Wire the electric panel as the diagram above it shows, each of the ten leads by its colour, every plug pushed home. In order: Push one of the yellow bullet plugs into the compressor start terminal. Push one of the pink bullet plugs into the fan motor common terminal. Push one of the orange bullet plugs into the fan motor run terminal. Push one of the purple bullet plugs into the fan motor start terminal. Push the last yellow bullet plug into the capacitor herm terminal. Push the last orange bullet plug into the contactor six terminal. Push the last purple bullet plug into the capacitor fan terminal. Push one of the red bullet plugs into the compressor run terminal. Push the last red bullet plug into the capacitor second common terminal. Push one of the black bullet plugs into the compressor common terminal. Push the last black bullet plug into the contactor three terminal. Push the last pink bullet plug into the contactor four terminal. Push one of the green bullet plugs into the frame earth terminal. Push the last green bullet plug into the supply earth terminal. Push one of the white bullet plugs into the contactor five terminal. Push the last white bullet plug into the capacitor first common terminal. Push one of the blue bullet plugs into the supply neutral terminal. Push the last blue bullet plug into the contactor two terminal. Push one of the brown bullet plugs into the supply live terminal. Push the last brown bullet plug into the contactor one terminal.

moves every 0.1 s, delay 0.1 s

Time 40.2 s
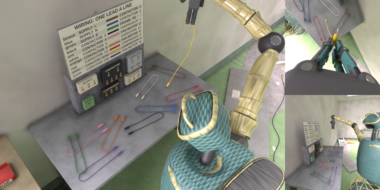C546 R572679578495600500517500599010e652672500

R508436499501507499500
R496449492501508499500
R482468483501509499500e479476486
R467499476500508500500
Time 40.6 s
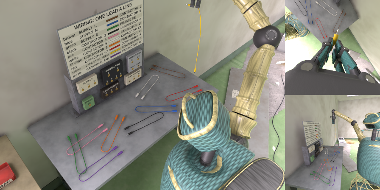C546 R570658575495600502528500596010e641661495

R458525472500507500500
R455538471500507500500
R454541471499506501500e503502501
R453541469499506502500e500503503
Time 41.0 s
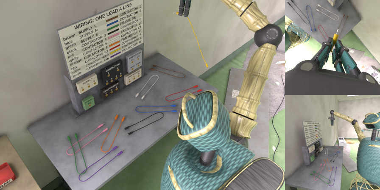C546 R552671563496600503538499593010e642659493

R456542470500506501500e498502503
R458545472500506501500e495501503
R460546473499506501500e493500504
R461548474499506501500e491501505
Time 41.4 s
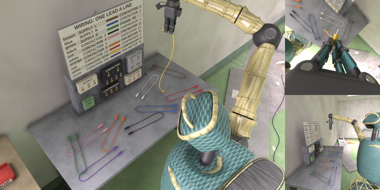C546 R531693550496600503547499588010e640659495

R464549475500506501500e489501505
R467550476500506501500e488501505
R468551476500506502500e487501506
R469552477499506501500e484501507
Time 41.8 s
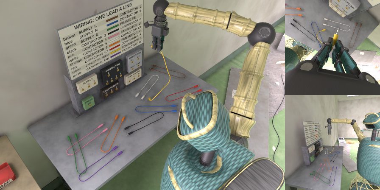C546 R519712541496600504554499584010e634659497

R470553478499506501500e481501507
R471553478500506501500e478500507
R471553477500506501500e475500507
R471553477500506501500e471501507
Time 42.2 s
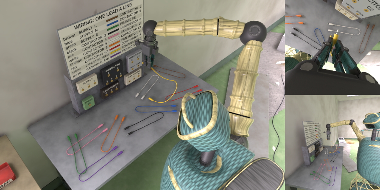C546 R506735532496600504562499579010e624659499

R470553478500506501500e467502507
R470553478500506501500e464502507
R470553477500506501500e461502506
R471553478500506501500e458503506
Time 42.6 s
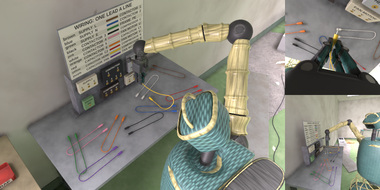C546 R493758522496600505569499573010e607659502

R471553480500505501500e455505505
R469547490500504501500e455510506
R468538501500503501500e458514508
R472526511500502501500e468515509
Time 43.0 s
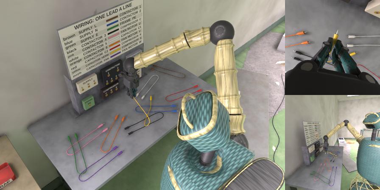C546 R481778518497600505573499568010e588663505

R479515515500501501500e479513508
R488505510
hold
R499499500
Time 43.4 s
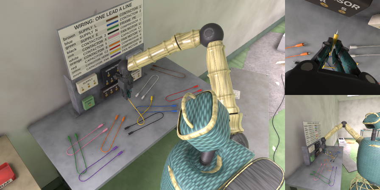C546 R475782522496600505574500568010e582666507

hold
hold
hold
R501500500
R497500502
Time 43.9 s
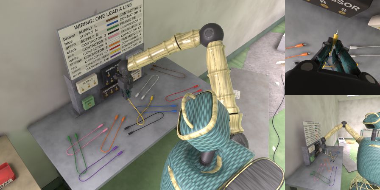C546 R475782522496600505574500568010e582666507

R490501507501501501500
R487502509502501502500
R489501508
R493500507
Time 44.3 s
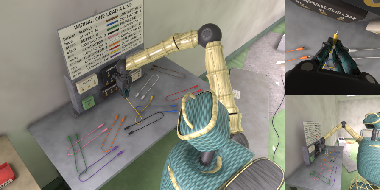C546 R471783525494600506574500567010e579667507

R494500507
R494500506
R493500505e496506504
R494499504
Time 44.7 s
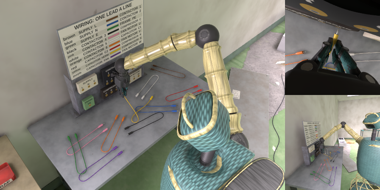C546 R468782528494600507574500567010e577669508

hold
R499500502
hold
hold
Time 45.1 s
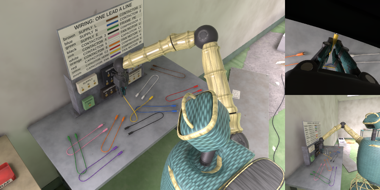C546 R467782529494600506574500567010e577670509

R498500502504500504500
R496500504507500507500
R494499506506500505500
R491498510
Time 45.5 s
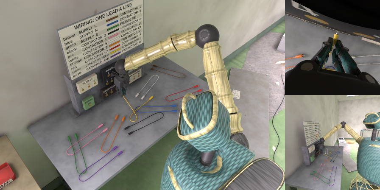C546 R467783530489599512574500567010e577667507

R492499510502500502500
hold
R496499505
hold
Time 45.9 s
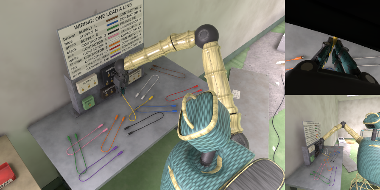C546 R466783531489599512574500567010e576668507

R496499504
R498499502
R501500500
R501500499
hold
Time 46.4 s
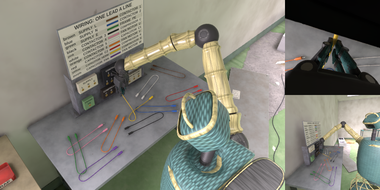C546 R466783530488598514574500567010e577667507

R501499500
hold
R501499500500501500510
hold
hold
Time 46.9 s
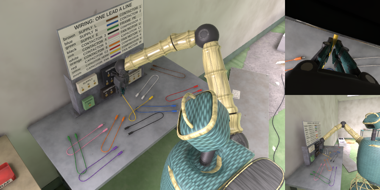C546 R466783531488598513574500567020e577667506

hold
R501498499
R503488495e507496498
R508478489e514489494
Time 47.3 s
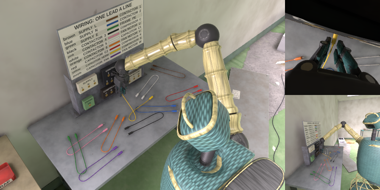C546 R467782530488598514574500567020e578666506

R520478475500501500500e522480487
R527486459500505500527e520474480
R510495448498518499500e490471468
R485502444496533497500e456473458
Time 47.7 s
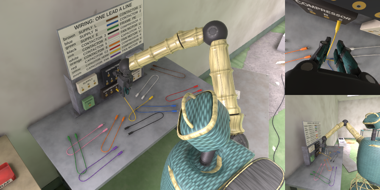C546 R475774517488598514579501562027e582655497

R466508446496541496500e436481455
R458509449495544498500e431489455
R456509451495545499500e434496456
R455510451495545500500e439501458
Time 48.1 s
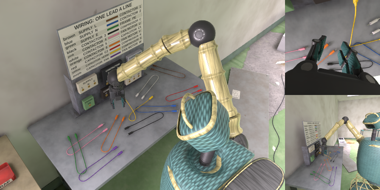C546 R460777495499599512600500505047e554649477

R454510451495544501500e446504458
R456508454495542502500e453505460
R465507463496534502500e465506467
R476505475498523502500e477504477
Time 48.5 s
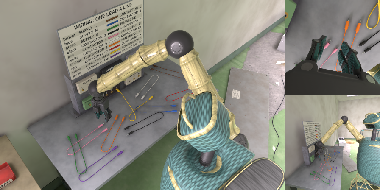C546 R439782473504600504580499440047e533651460

R488502487499512502500
R496500496
hold
hold
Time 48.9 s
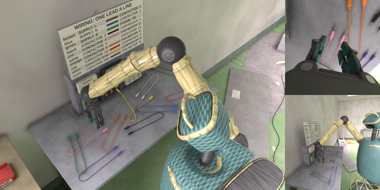C546 R436782470503600503573500431047e530652457

hold
hold
R501499501
hold
hold
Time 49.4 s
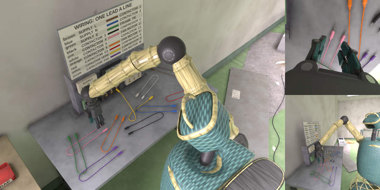C546 R436782470502600502573500432047e530652457

R501500500
hold
hold
R499508501500502500476
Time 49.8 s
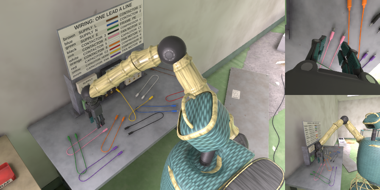C546 R437783471502600502573500431047e530652457

R497517502500504500500
R496524502500505500500
R497525502500505500500
R499520501e489511504
